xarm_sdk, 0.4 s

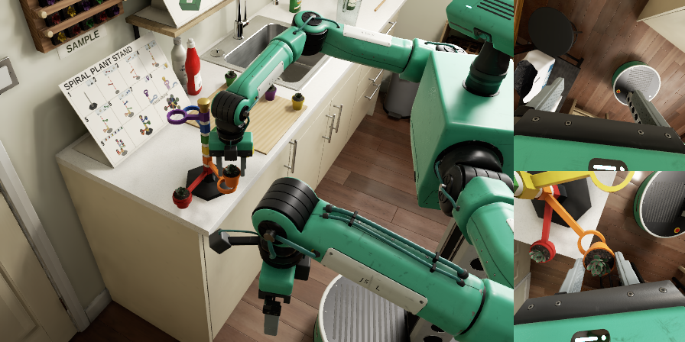R 617 94 161, 0 0 -100, -98 -20 0, 49. L 435 547 335, 0 0 -100, 0 -100 0, 110. Base. Camera 415 933 979, 11 -72 -69, -98 -18 3
right.set_servo_cartesian([617.0, 94.1, 160.7, 179.9, 0.0, -78.2])
right.set_gripper_position(379)
left.set_servo_cartesian([435.4, 546.8, 334.9, 179.9, 0.1, 0.1])
left.set_gripper_position(850)
base.move(0.0, 0.0, 0.0)

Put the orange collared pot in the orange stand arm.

right.set_servo_cartesian([621.1, 93.2, 159.7, 180.1, 0.1, -78.5])
right.set_gripper_position(356)
left.set_servo_cartesian([435.5, 546.9, 334.7, 180.0, 0.0, 0.1])
